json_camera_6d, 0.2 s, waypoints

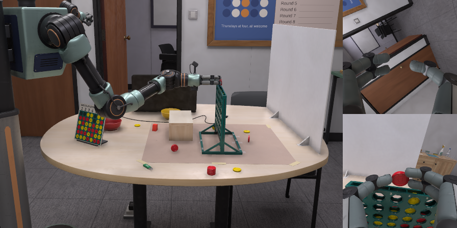R 219 -148 1539, 100 2 -2, -2 7 -100, 23, tips 0 -21 130, 12 16 129, -12 21 131. L -491 -504 2025, 16 15 97, -53 84 -4, 32, tips 0 25 130, 12 -24 131, -12 -24 131. Base. Camera 570, 0 -96 -28
{"right": {"position": [0.219, -0.148, 1.539], "rotation": [0.015, -0.998, -0.069, -0.017, 0.068, -0.998], "gripper": 0.023, "thumb": [0.000, -0.021, 0.130], "index": [0.012, 0.016, 0.129], "middle": [-0.012, 0.021, 0.131]}, "left": {"position": [-0.491, -0.504, 2.025], "rotation": [0.830, 0.514, -0.218, -0.534, 0.844, -0.042], "gripper": 0.032, "thumb": [0.000, 0.025, 0.130], "index": [0.012, -0.024, 0.131], "middle": [-0.012, -0.024, 0.131]}, "base": [0.000, 0.000, 0.000]}

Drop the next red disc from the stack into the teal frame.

{"right": {"position": [0.218, -0.142, 1.541], "rotation": [0.099, -0.993, -0.071, -0.028, 0.068, -0.997], "gripper": 0.007, "thumb": [0.000, -0.019, 0.129], "index": [0.012, 0.016, 0.129], "middle": [-0.012, 0.015, 0.128]}, "left": {"position": [-0.491, -0.504, 2.025], "rotation": [0.829, 0.514, -0.218, -0.535, 0.844, -0.042], "gripper": 0.032, "thumb": [0.000, 0.026, 0.129], "index": [0.012, -0.023, 0.131], "middle": [-0.012, -0.024, 0.131]}, "base": [0.000, 0.000, 0.000]}
